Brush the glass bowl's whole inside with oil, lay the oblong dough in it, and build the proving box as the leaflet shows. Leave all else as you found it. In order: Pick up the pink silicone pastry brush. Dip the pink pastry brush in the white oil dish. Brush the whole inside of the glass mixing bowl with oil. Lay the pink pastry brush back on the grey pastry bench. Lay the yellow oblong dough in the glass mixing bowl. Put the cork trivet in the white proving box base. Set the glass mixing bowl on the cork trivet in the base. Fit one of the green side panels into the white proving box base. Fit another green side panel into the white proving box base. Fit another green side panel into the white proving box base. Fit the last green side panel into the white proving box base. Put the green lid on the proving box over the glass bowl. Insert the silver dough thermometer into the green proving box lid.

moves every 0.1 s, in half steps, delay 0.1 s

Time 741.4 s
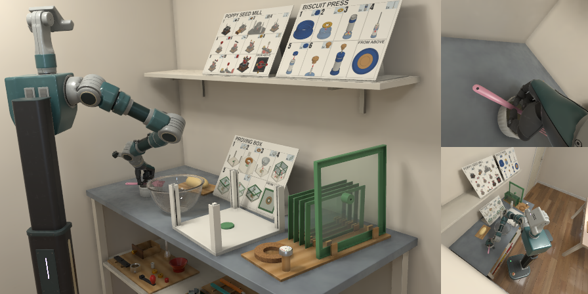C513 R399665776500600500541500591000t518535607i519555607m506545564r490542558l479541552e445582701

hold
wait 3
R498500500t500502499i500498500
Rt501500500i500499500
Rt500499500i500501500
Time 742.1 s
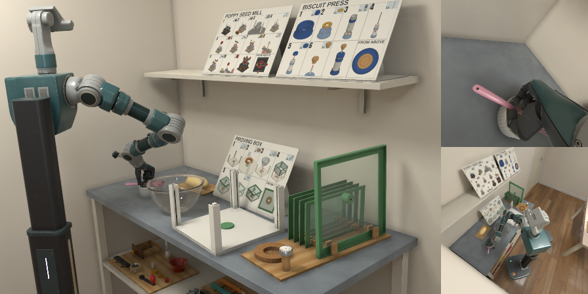C513 R400665776500600500541500591000t517535607i519555608m506545564r490542558l479541552e445582701

R498498498t500498500i500502500
Rt500497500i500503500
Rt500496500i499506500m500500502r500500501l500500501
Rt500495500i499508500m500499505r500498503l500498503
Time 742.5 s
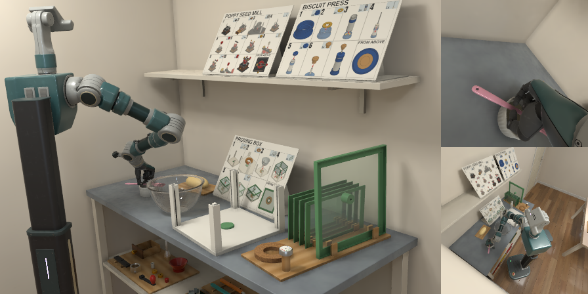C513 R399665776500600500541500591004t518532607i519558608m506545564r490542558l479541552e445582702

Rm500499507r500499506l500499505
Rm500500506
Rm500500504r500501503l501500503
Rm500500503r500500502l500500502
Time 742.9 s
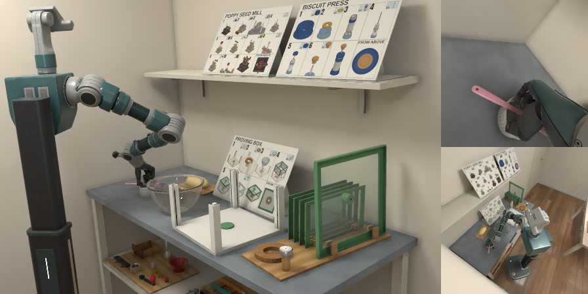C513 R399665776500600500541500591012t518528607i518565608m506544572r490540563l478539557e445582702

Rr500500502l500500502
hold
Rr500500501
hold
R498492498
R498482498
R498468498
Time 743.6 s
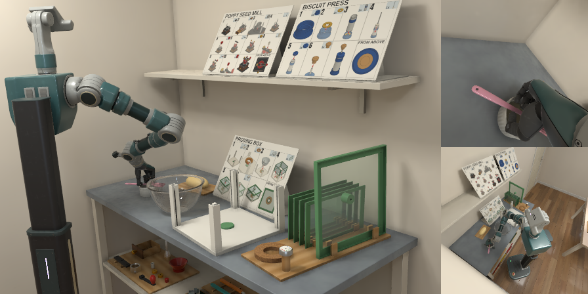C513 R399664776500600500541500591012t518528607i518565608m506544574r490540566l478539559e445582702

R498456498
R498452498
R500462498
R498476498
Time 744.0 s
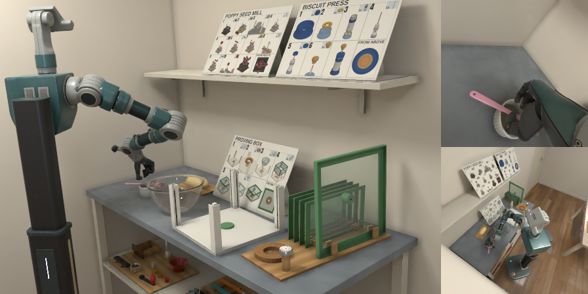C513 R399656776500600500541500591012t518528607i518565608m506544574r490540566l478539559e447579701

hold
hold
hold
Rt500500501i499502502
Rt500494509i497509511
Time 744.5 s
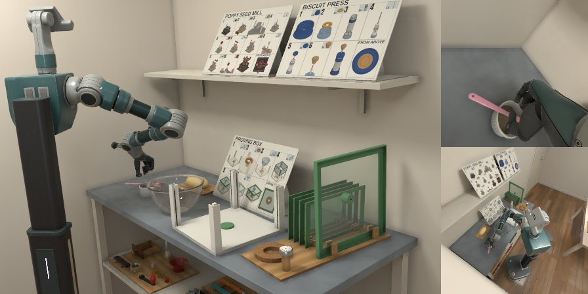C513 R399654776500600500541500591012t518528607i518565608m506544574r490540566l478539559e448578701

Rt501479517i497524517
Rt500470515i498531512
Rt499471507i500525504
Rt498481500
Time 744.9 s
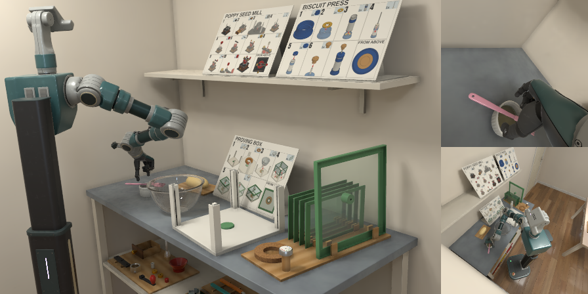C513 R399654776500600500541500591052t518503625i514595625m506544574r490540566l478539559e448578701

Rt498490499i501507499
Rt498495499
hold
hold
R494498501498496498500t500505502i500495502
